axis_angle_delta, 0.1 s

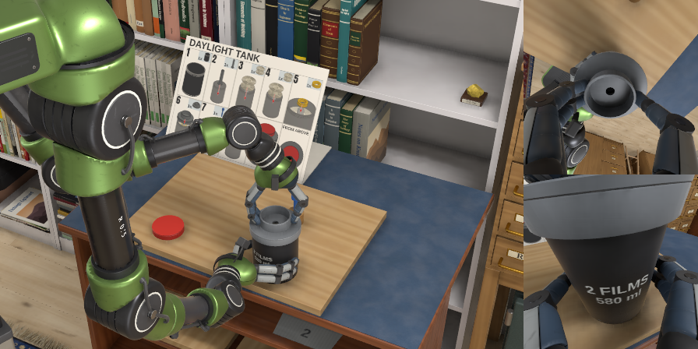R 562 -61 66, 98 5 -21, 5 -100 0, 94, tips 0 -55 145, 12 56 147, -12 56 146. L 567 -61 170, -1 1 -100, 69 -72 -1, 59, tips 0 39 144, 12 -38 146, -12 -38 146. Camera -373 -1104 1313, 53 61 -59, 75 -66 -1

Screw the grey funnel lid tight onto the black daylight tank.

right position: 0.0 0.0 0.0; rotation: 0.95 0.26 0.19 0.1; gripper: 7.9; thumb: 0.0 3.3 -0.3; index: 0.0 -2.9 -0.1; middle: 0.0 -2.8 -0.1
left position: -0.1 0.1 -0.2; rotation: 0.00 0.00 -1.00 21.7; gripper: 4.5; thumb: 0.0 -3.2 -0.9; index: 0.0 2.5 -0.6; middle: 0.0 2.6 -0.6
